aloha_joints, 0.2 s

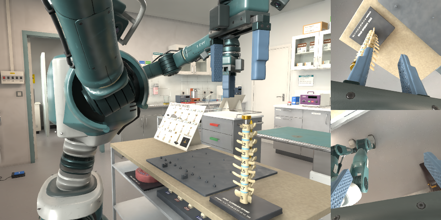R joints 29 121 2 118 -49 104 -155, 258 -384 1255, 0 0 -100, 0 -100 0, 110. L joints 108 -4 -79 63 -78 106 -162, 457 -74 1208, 0 0 -100, 79 61 0, 40. Torso joints 453. Base. Camera 3 -739 1233, 32 94 -10, 95 -32 -1
[1.888, -0.063, -1.380, 1.106, -1.357, 1.852, -2.829, 0.36, 0.499, 2.112, 0.041, 2.054, -0.854, 1.813, -2.698, 1.00, 0.453, 0.000, 0.000, 0.000]

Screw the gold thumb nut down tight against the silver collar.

[1.926, 0.067, -1.429, 1.227, -1.281, 1.838, -2.833, 0.36, 0.500, 2.112, 0.041, 2.053, -0.855, 1.814, -2.698, 1.00, 0.453, 0.000, 0.000, 0.000]
